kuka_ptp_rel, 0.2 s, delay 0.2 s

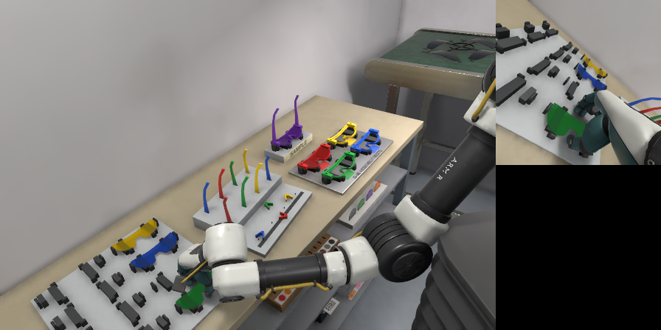R joints 27 -4 68 -33 -71 54, 569 -275 23, 0 0 -100, 66 -75 0, 43, tips 15 18 124, 24 76 125, 6 76 125, -10 40 66, -22 39 60. Torso joints 433. Base. Camera 463 249 697, -5 -82 -56, -99 12 -9

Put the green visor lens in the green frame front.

GRIP(37.5)
SET_thumb({thumb_x -0.1, thumb_y 5.8, thumb_z -0.1})
SET_index({index_x 0.0, index_y -4.1, index_z 1.0})
SET_middle({middle_x -0.6, middle_y -4.3, middle_z 0.5})
